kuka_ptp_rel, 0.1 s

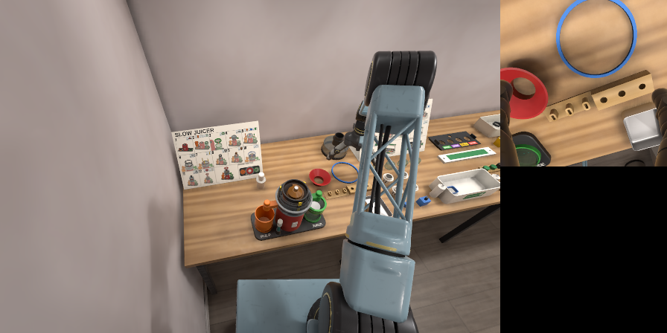R joints 15 55 -11 83 10 43 75, 777 -291 143, -2 -3 -100, -23 -97 3, 152, tips 0 -92 176, 30 123 159, 0 90 178, -30 125 157. Torso joints 596. Base. Camera 18 202 984, 65 -1 -76, -1 -100 0

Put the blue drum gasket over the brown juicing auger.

PTP_REL {A1 0.76, A2 1.84, A3 0.32, A4 -2.18, A5 -0.06, A6 0.24, A7 -1.04}
